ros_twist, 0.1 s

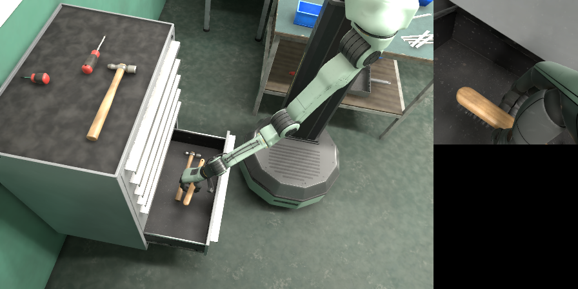R 401 -526 314, 10 4 -99, -6 -100 -5, 24, tips 19 32 149, 27 76 150, 5 74 150, -17 73 145. Camera 1044 -406 1816, -53 -2 -85, -17 98 8

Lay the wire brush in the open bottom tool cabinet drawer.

twist: {linear: {x: 0.000, y: 0.001, z: -0.097}, angular: {x: 0.00, y: 0.00, z: 0.00}}
gripper: {position: 0.009}
thumb: {thumb_x: 0.000, thumb_y: 0.000, thumb_z: 0.000}
index: {index_x: 0.000, index_y: 0.000, index_z: 0.000}
middle: {middle_x: 0.000, middle_y: 0.000, middle_z: 0.000}
ring: {ring_x: 0.000, ring_y: 0.000, ring_z: 0.000}
